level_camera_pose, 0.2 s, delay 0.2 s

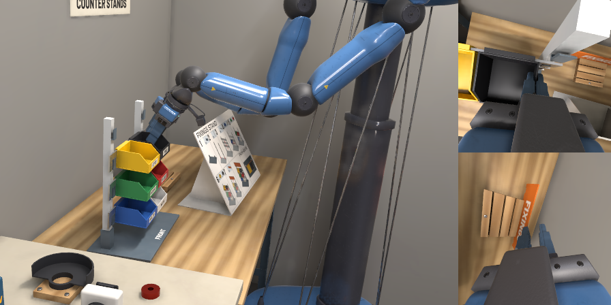R -238 488 1704, -49 87 -8, -82 -49 -30, 21. L -196 425 1410, -50 86 8, 17 0 99, 7. Base. Camera 695, 2 30 95, 100 -8 0
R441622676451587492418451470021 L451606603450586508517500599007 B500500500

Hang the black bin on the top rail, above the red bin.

L451606603450586508517500599000
